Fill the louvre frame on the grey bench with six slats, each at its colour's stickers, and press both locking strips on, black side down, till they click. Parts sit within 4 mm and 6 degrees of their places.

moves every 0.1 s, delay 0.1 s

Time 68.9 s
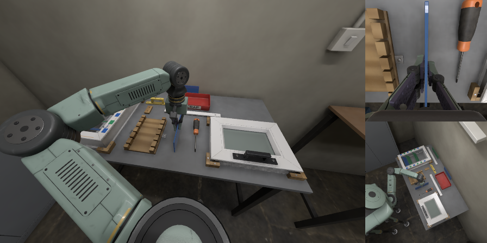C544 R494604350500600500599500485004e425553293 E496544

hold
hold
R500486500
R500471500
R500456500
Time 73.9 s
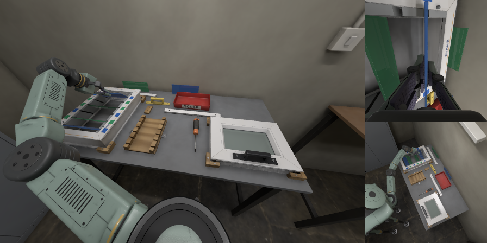C544 R392594406514576563513436575004e418570287 E496544

R506517514501497503500
R504518515
R503516513
R502512510
R501506505
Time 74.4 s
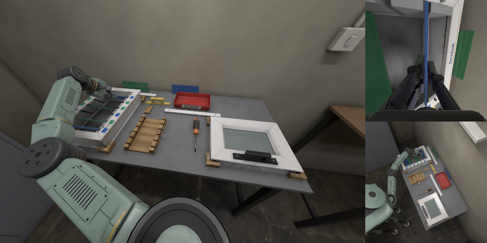C544 R394602412511576564512435575004e419573290 E496544

hold
hold
hold
R499499499500500500511
hold
hold
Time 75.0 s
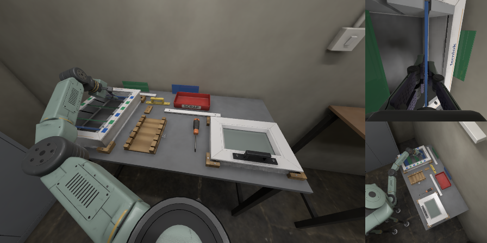C544 R394603413510576564512435575005e420574291 E496544

hold
hold
hold
R500495496
R499486488
R497476481
